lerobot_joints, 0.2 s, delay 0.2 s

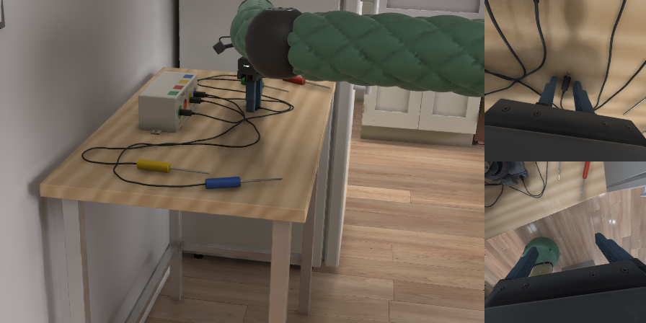R joints 136 81 -119 120 -76 101 -142, 580 -504 286, 0 0 -100, 0 -100 0, 110. L joints 86 -11 -95 62 88 -84 71, 775 -370 12, 0 0 -100, -4 -100 0, 32. Torso joints 496. Camera 306 1262 562, 27 -89 -38, -95 -30 2
{"right_j1.pos": 136.2, "right_j2.pos": 80.9, "right_j3.pos": -119.2, "right_j4.pos": 119.7, "right_j5.pos": -76.3, "right_j6.pos": 100.8, "right_j7.pos": -141.8, "right_grip.pos": 100, "left_j1.pos": 85.6, "left_j2.pos": -11.3, "left_j3.pos": -95.3, "left_j4.pos": 62.0, "left_j5.pos": 87.9, "left_j6.pos": -83.8, "left_j7.pos": 71.4, "left_grip.pos": 29, "t1.pos": 496.4}

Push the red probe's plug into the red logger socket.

{"right_j1.pos": 136.2, "right_j2.pos": 80.8, "right_j3.pos": -119.2, "right_j4.pos": 119.6, "right_j5.pos": -76.3, "right_j6.pos": 100.9, "right_j7.pos": -141.8, "right_grip.pos": 100, "left_j1.pos": 85.6, "left_j2.pos": -11.3, "left_j3.pos": -95.2, "left_j4.pos": 62.0, "left_j5.pos": 88.0, "left_j6.pos": -83.9, "left_j7.pos": 71.5, "left_grip.pos": 0, "t1.pos": 496.3}
